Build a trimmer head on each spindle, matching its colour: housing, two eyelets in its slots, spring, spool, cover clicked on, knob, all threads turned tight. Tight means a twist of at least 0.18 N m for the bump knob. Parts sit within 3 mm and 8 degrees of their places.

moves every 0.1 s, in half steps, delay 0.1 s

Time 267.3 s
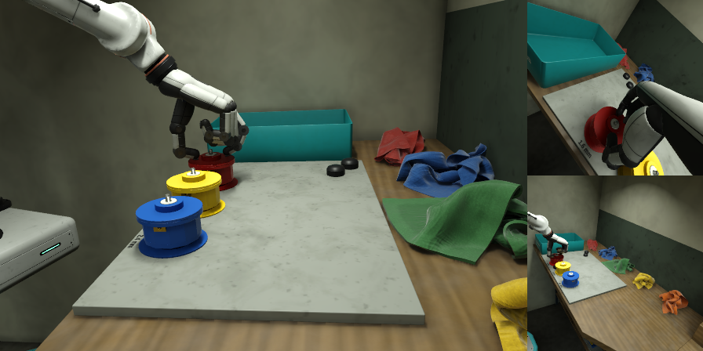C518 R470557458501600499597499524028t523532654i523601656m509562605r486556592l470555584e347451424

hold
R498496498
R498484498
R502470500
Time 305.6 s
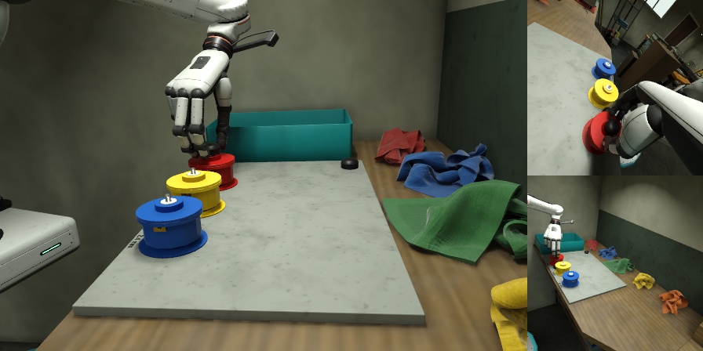C518 R469549459500600501466501406050t521531677i534602678m509602678r486556592l470555583e386462445

R498496500498396498500r499501502
R498498502498396498500
R498496502500398498500
R498496500500400498500t500501500i499499500m500499500
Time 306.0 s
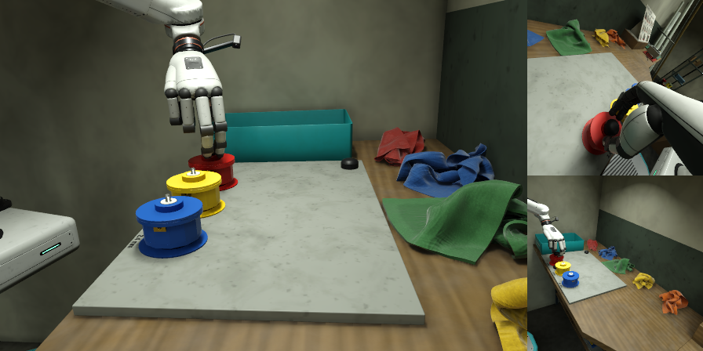C518 R470549459500600500533500406050t521531677i534602678m509602678r486557594l470555585e372455439

R496496499502402498500t500506500i499495500m500495500
R496498501502400498500
R496496501501424496500t500505500i500495500m500495500
R498496498501464496500t500504500i500495500m500495500
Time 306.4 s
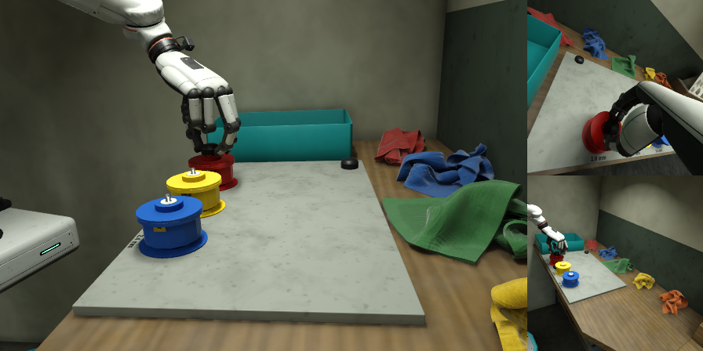C518 R469549459500600500588500452040t521536677i533597678m509598678r486557594l470555585e353451427

Rt500504500i500495500m500495500
Rt500500499i500495500m500495500
Rt500499500i500495500m500495500
R500498498500522500500t500502500i500499500m500499500
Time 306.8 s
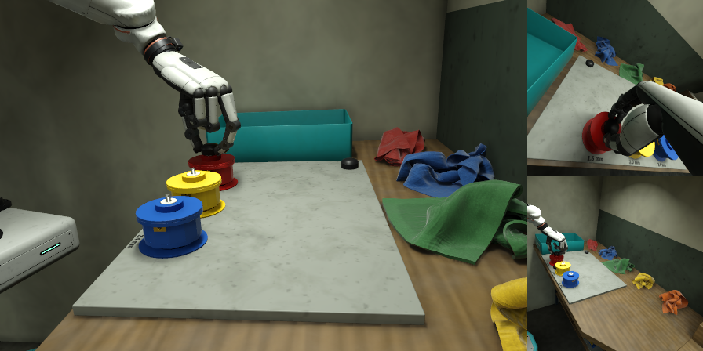C518 R469549459501600501592499460034t521536677i534592678m509592679r486557594l470555585e349451425

R498498498500562500500t501509499i500498499m500498499r500500498l500500499
R498500498500590500500t501515496i499496498m500496497r500500496l501500496
R500500498500598500500t502517496i499493498m500493497r500500496
R502500498498602502500r500500496l501501496
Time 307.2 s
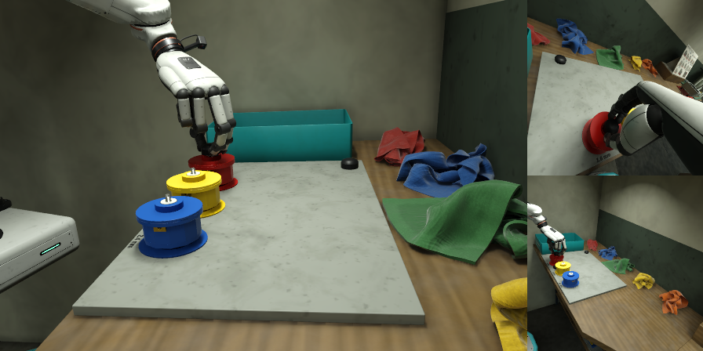C518 R469549459502600501554500416032t521539676i534591678m509592678r486557590l470556581e362452433

R502498498498600502500i499493498r500500496l501501496
R500498498498602502500r500501496
R499498496500604502500r500501496l501501497
R499500496500604502500r500501496l500501497
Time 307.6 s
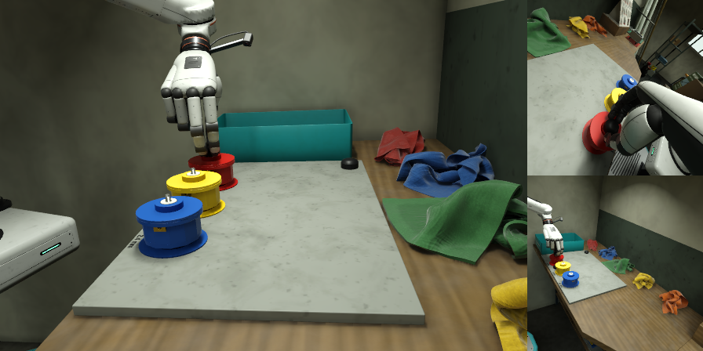C518 R469549459502600500489500401031t521538677i534591678m509592678r486557586l470557578e377458442

R499500496500604502500
R500500498501604504500r500501496l500501497
R499500496502604502500
R499498496502602502500
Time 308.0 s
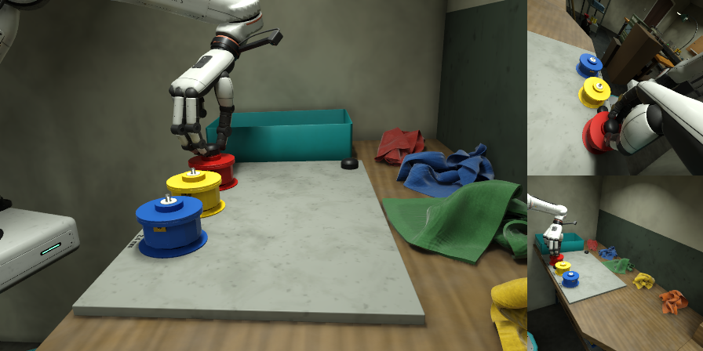C518 R469549459501600499422500437031t521539677i534591678m509592678r486558582l469558574e395468446

R497498496502598502500t503516496r499502498l500501499
R497498496502592500500t502512497i499495499m499495498
R497498496502588500500t501504499i500498499m500498499r500501500
R497498496504584499500t500499500i500501500m500501500r501499501l500499501
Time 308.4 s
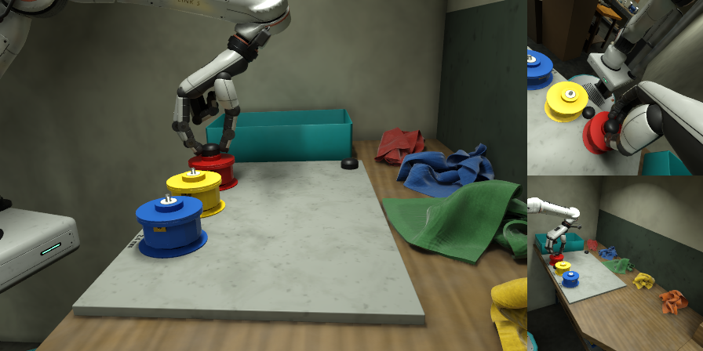C518 R469549459500600498401500512032t520538676i534591678m509592678r486560580l469559573e403472438

R498498498504566499500t500499500
R498498498504532499500t501498500i500502500m500502500
R498498498504490497500t501498500i500503500m500502500l501500500
R498498498502450498500t501495500i500507500m500507500r500499502l501499502
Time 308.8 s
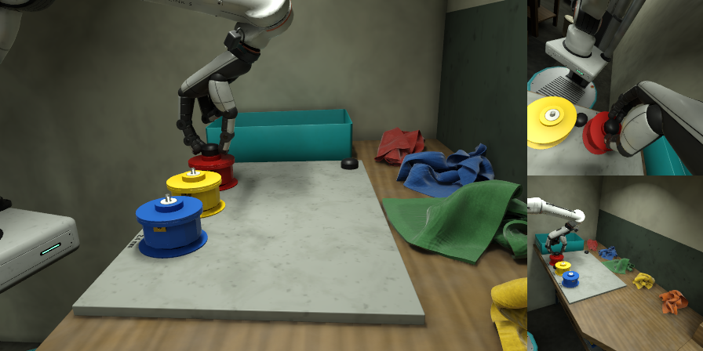C518 R469549459500600500408500540036t520536676i534593678m509594678r487559581l469558574e401470434

R498498500500426500500t501494500i500508500m500508500r499499506l501497504
R498498500500414500500t501496500m500506500r499499505l501497505
R498500500498412500500r499502506l501499507
R498498500498408500500r500501505
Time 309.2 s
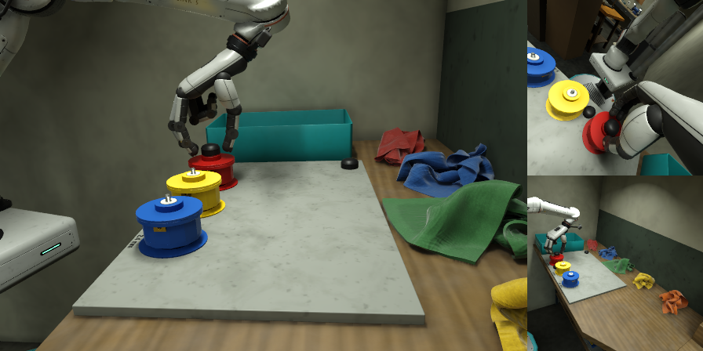C518 R469549458501600501401501486049t521531676i534601678m509602678r486557586l470555578e402471439

R500498500498398500500r500501505l500501504
R498498498496396501500l500500503
R498498500496396499500r500499502
R498498500498396498500
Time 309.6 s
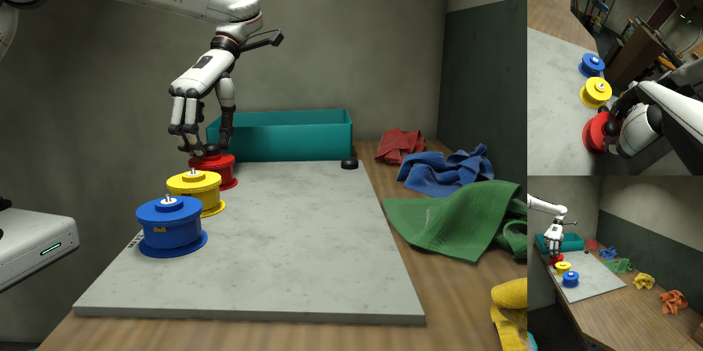C518 R469549458500600501438501422050t521530676i534601678m509602678r486559592l469556584e395467445

R498496500498396498500r500499501
R498496500498398498500r500499501
R498496502500394498500
R498496502500396498500
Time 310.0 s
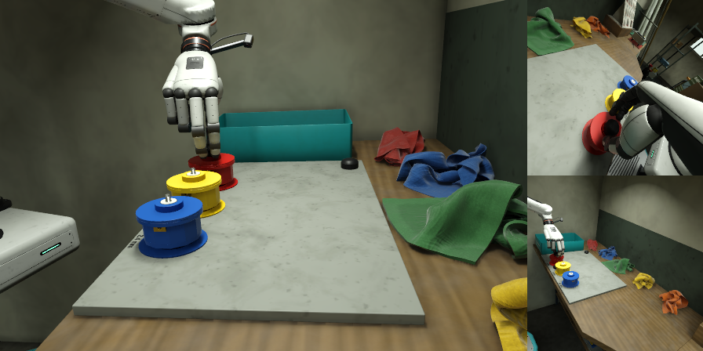C518 R469549459500600500511500401050t521530676i534601678m509602678r486557593l469556584e377458442

R498496500500398498500
R496498501500402498500t500505500i500496500m500495500
R496498499502402498500
R496496501502422498500t500505500m500495500
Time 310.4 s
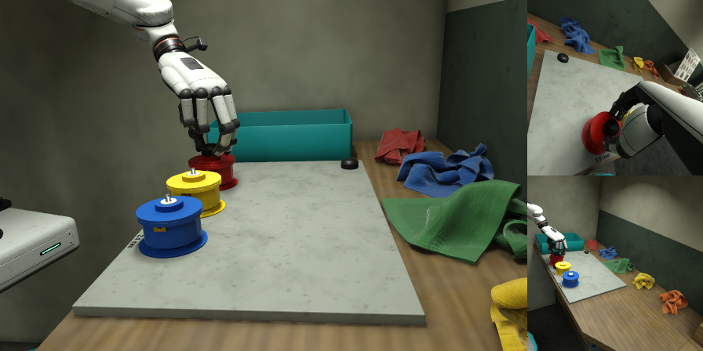C518 R469550459499600500577500437045t521533677i534599678m509600678r486557594l470556584e358451430

R498494498501458496500t500504500i500496500m500495500
Rt500504500m500495500
Rt500504500i500496500m500495500
Rt500498500i500496500m500495500
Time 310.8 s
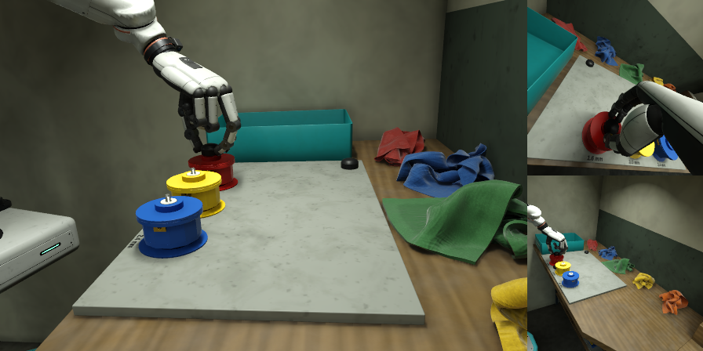C518 R469549459501600500592499460035t521537677i534594678m509593678r486557594l470556584e349451425

R500500498500520500500t500498500m500500499
R500500498500558500500i500496500m500500499
R500500500500588500500t500504499i499500500m500497499
R500500500500598500500t501510498i499498499m500494499r500501497l501500498
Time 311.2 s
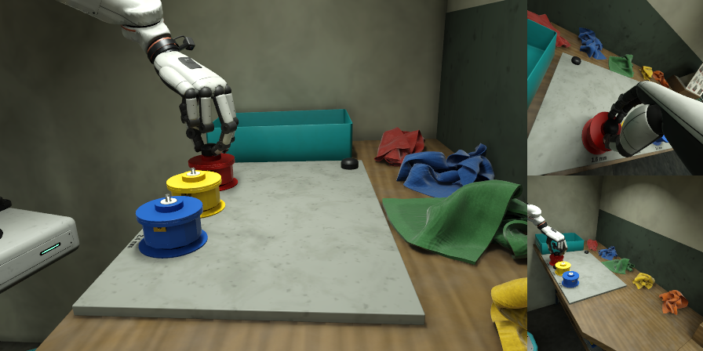C518 R469549459501600501577499436036t521535677i534591678m509593678r486557594l470556584e353451427

R500502498500600502500t501515497i499496499m499492498r500500496l501501496
R500502498498602502500t502516496i499494498m499492497r500500496
R500502498499604504500t502515497r500500496l501501496
R498502498501604504500r500500496l501501497
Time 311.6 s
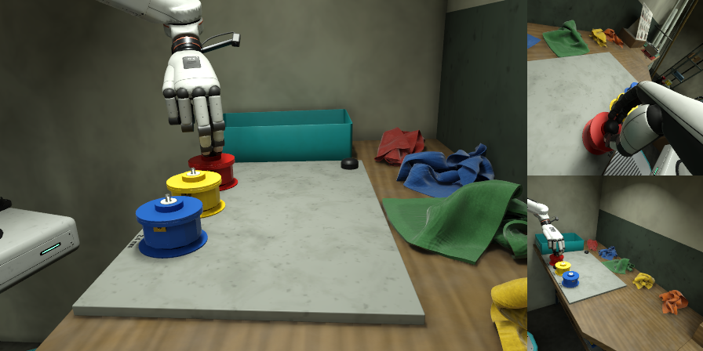C518 R469549459502600500500500400032t521538676i533591677m508591678r486557589l470557580e377458442

R498500498500602502500m500492497r500500496l501501497
R498502498500602502500t501515497r500501496l500501497
R498502498500604502500
R498502498502604502500r499501496l500501497
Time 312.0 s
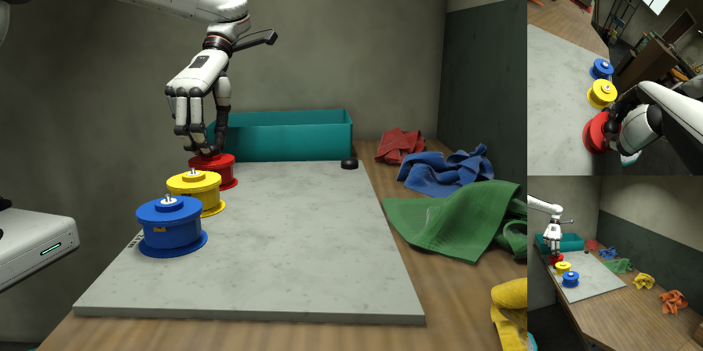C518 R469549459502600499437500422032t521538676i533591677m509591678r486558585l470558576e391465446

R498502498502602502500
R498500498502598502500r499501497l500501497
R498500498504592501500t501512497i500495499m500493498
R498500498504588501500t500504499i500498500m500497499r500501500l501500500
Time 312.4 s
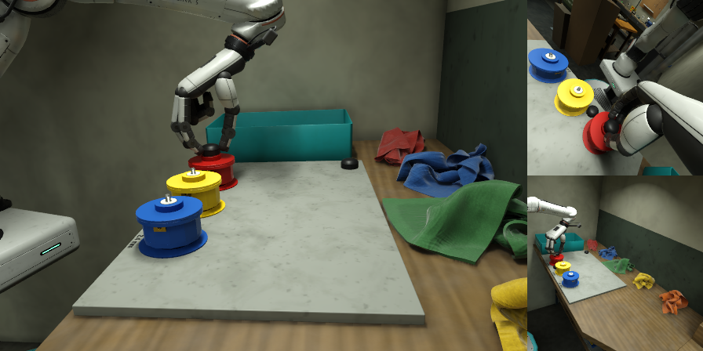C518 R469549459501600498401501486032t521538676i533591677m509591678r486559581l469559573e402472442

R498500498504584499500t500499500i500501500m500501500r500499502l500499502
R498500498502568500500t500499500m500501500
R498500498504536499500t501498500i500502500m500502500l500500501
R498498498504494497500t501498500i500503500m500502500
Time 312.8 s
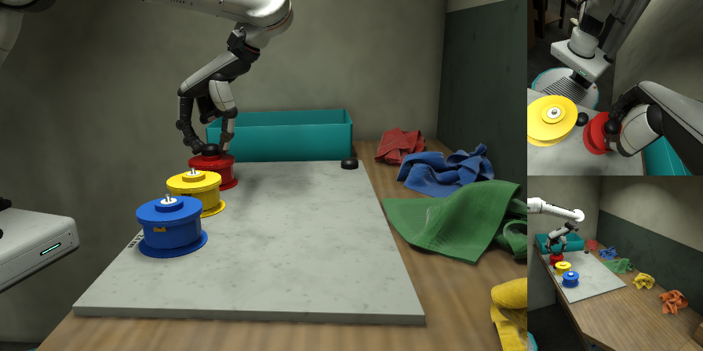C518 R469549459499600499408500540035t520536676i534592677m509593678r486558583l469558575e402470434

R498498498502452498500t501495500i500506500m500506500r500500501l501500501
R500498500500426500500t500495500i500507500m500508500r500501505l501498504
R500500500500414500500i500506501r500499506l500499504
R498500500500408500500r500498505l500500504
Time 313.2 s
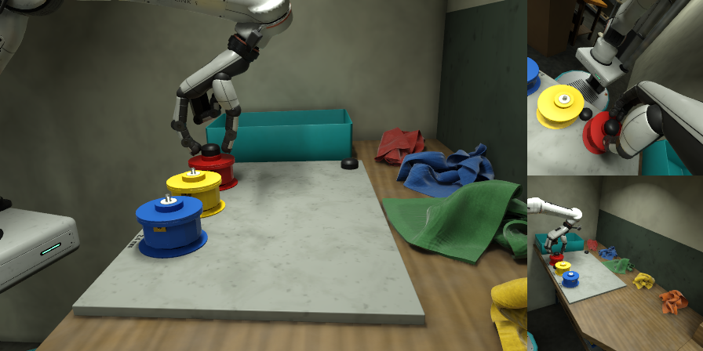C518 R469549458501600500400501503047t521531676i534599677m509600678r486558586l469557577e403471437

R498498500498406500500i500502500r500498504l500500502
R498498500496398501500r500500503l500500502
R498498500496390501500r500500503l500500502
R498498500498384498500r500501502l500500502
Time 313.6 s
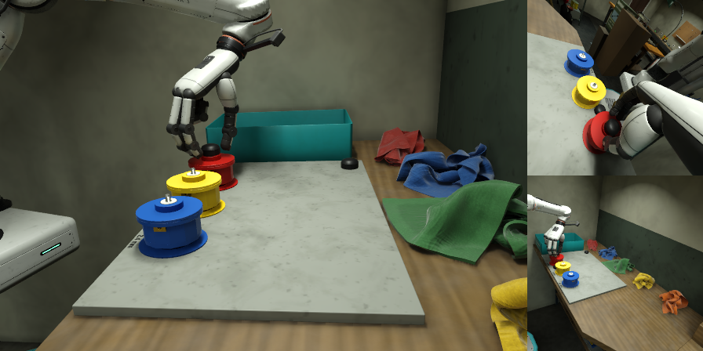C518 R469549458500600501424501435050t521530676i534602678m509602678r486556591l469557581e398469444

R498496500498386498500r500501502
R498496500498388498500l501499501
R498496500498388498500l501499501
R498496500498392498500r500500501
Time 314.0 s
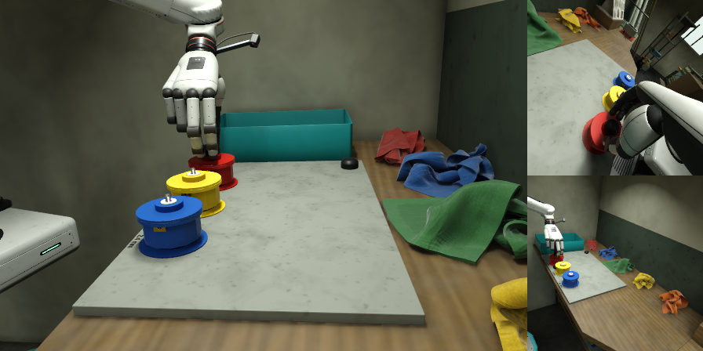C518 R469550459500600501501501400050t521530676i534602678m509602678r486557593l469557583e380459443

R498496502500396498500l501499501
R498498500500400498500
R496498499502400498500l500499501
R496496501502412498500
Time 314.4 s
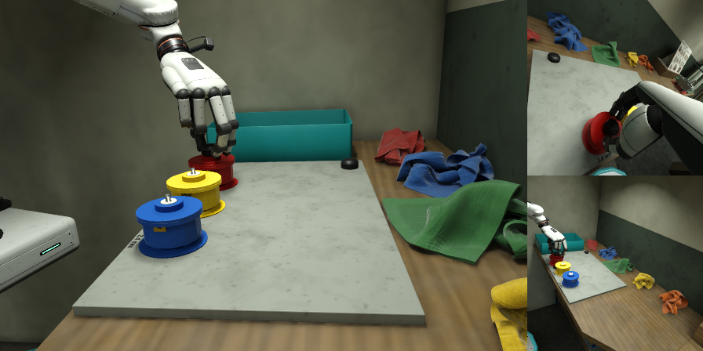C518 R469550459499600500571500430050t521530676i534602678m509602678r486557594l470556584e360452432

R498496500501426496500
R498498500502434498500
R496498499502440498500
R497496496502448498500
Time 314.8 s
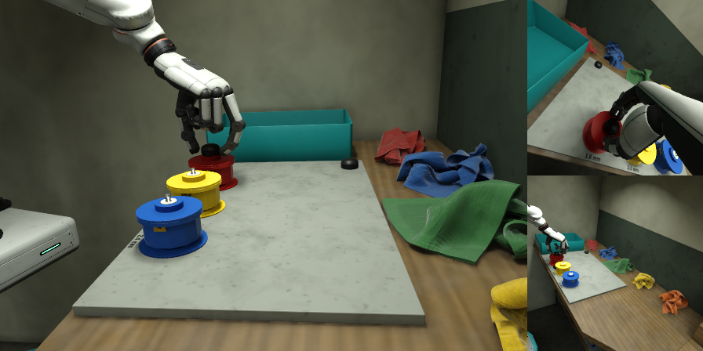C518 R469550460500600500598500478050t521530676i534602678m509602678r486557594l469555584e347451424

R499496496502458498500
R500498498502462500500
R500498498502464500500
R500496498502464498500
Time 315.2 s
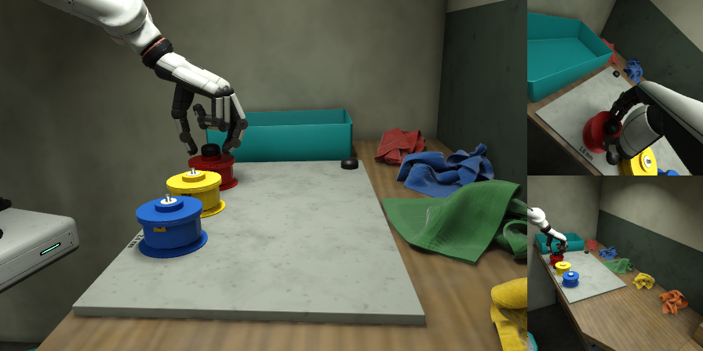C518 R469550459500600500599500510050t521530676i534602678m509602678r486557594l469555584e344451423

R498496498502462498500t500504500i500497500m500496500
R500498498502462500500t500505500i500496500m500495500
R500498498502462500500m500495500
R500498498502462500500t500504500i500496500m500495500
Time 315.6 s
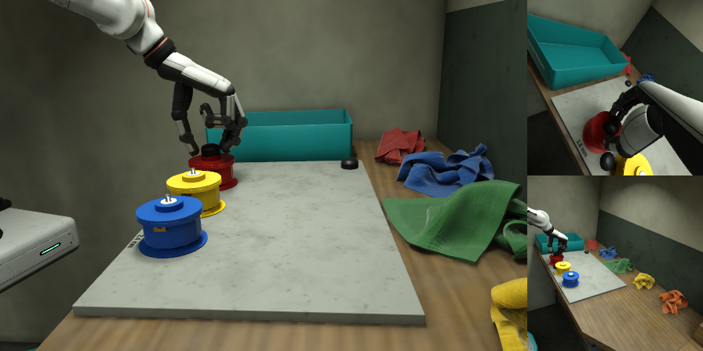C518 R469549459501600499593500537043t521534676i534599678m509598678r486557594l469555584e344451424

R500498498502462500500t500504500i500496500m500495500
R500498498502462502500i500496500m500495500
R500498498502468502500t500499500i500496500m500494500
R500498498502482500500i500496500m500500499
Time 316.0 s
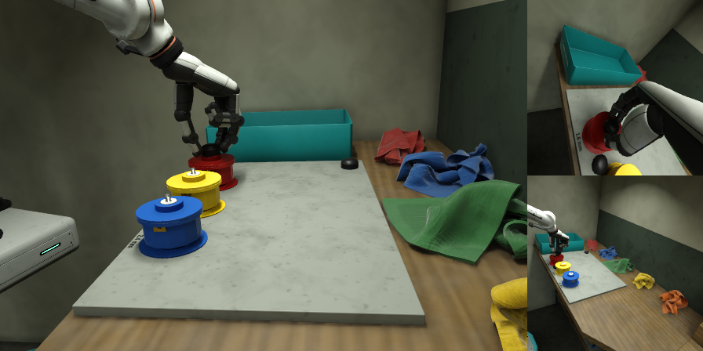C518 R469549459501600500578500562035t521537677i534594678m509593678r486557594l469555584e349451424

Ri500496500
Ri500496500
Rt500505499i500499499m500496499r500500499
R498500498500508500500t501509498i499498499m500493499r500500496l501501497
